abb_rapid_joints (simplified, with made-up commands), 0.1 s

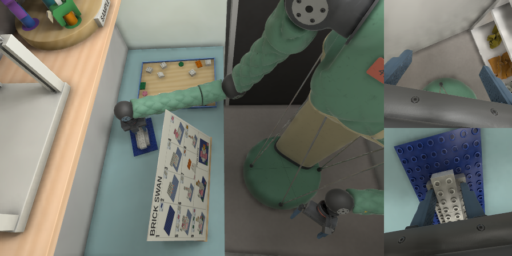R joints -3 18 37 92 17 -100 91, 483 -720 44, 1 1 -100, -81 58 0, 40. L joints -17 36 -46 121 -16 -66 61, 362 144 -11, 50 0 -86, 0 -100 0, 110. Torso joints 916. Base. Camera 595 -147 1049, -26 -33 -91, -62 77 -11
T_ROB_R: MoveAbsJ [-2.6,17.8,37.0,92.1,16.7,-100.1,91.0], v10, fine, tool0;
T_ROB_R: g_MoveTo 40.1;
T_ROB_L: MoveAbsJ [-17.0,36.0,-46.1,121.1,-15.9,-66.3,61.1], v10, fine, tool0;
T_ROB_L: g_MoveTo 110.0;
Set_torso [915.5];
Set_base [0.0,0.0,0.0];

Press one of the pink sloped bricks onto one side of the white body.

T_ROB_R: MoveAbsJ [-2.6,17.8,37.0,92.6,16.7,-100.6,91.1], v20, fine, tool0;
T_ROB_R: g_MoveTo 45.1;
